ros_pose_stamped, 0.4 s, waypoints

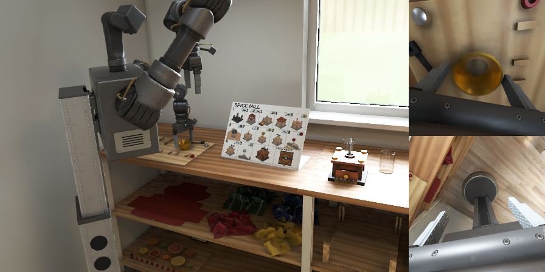R 316 -20 467, 0 0 -100, 0 -100 0, 110. L 417 538 48, 1 0 -100, -93 -37 -1, 98. Base. Camera -109 -1364 755, 30 90 -33, 94 -34 -6
right_pose: {position: {x: 0.3157, y: -0.0201, z: 0.4672}, orientation: {x: 1.000, y: 0.000, z: 0.000, w: 0.000}}
right_gripper: {position: 0.1100}
left_pose: {position: {x: 0.4173, y: 0.5384, z: 0.0479}, orientation: {x: -0.829, y: 0.559, z: -0.002, w: 0.003}}
left_gripper: {position: 0.0976}
base: {forward: 0.0000, left: 0.0000, turn_left: 0.000}

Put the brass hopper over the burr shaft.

right_pose: {position: {x: 0.3156, y: -0.0202, z: 0.4672}, orientation: {x: 1.000, y: 0.000, z: 0.000, w: 0.000}}
left_pose: {position: {x: 0.4177, y: 0.5386, z: 0.0480}, orientation: {x: -0.829, y: 0.559, z: -0.003, w: 0.003}}
left_gripper: {position: 0.0729}
base: {forward: -0.0001, left: 0.0000, turn_left: 0.000}
